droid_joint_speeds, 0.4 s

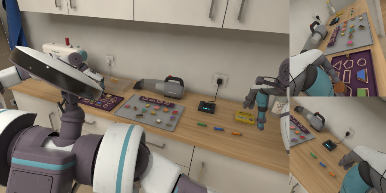R joints -29 68 113 117 99 -98 6, 384 -633 234, 0 0 -100, 100 0 0, 119, tips 21 -14 152, 30 130 154, 6 130 155. L joints 132 54 -87 100 114 -64 -32, 746 169 55, 0 -1 -100, -27 96 -1, 14, tips 21 -33 153, 23 -82 155, 9 -55 79. Torso joints 278. Base. Camera -274 -297 623, 87 13 -48, 16 -99 3

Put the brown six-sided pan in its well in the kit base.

[0.00, 0.00, 0.00, 0.00, 0.00, 0.00, 0.00, 0.00, 0.000, 0.000, 0.000, 0.000, 0.000, 0.000, 0.000, 0.000, 0.000, -0.03, 0.00, 0.00, 0.00, -0.03, 0.01, -0.02, 1.00, 0.000, 0.000, 0.000, 0.000, 0.000, 0.000, 0.000, 0.000, 0.000, 0.000, 0.000, 0.000, 0.000]
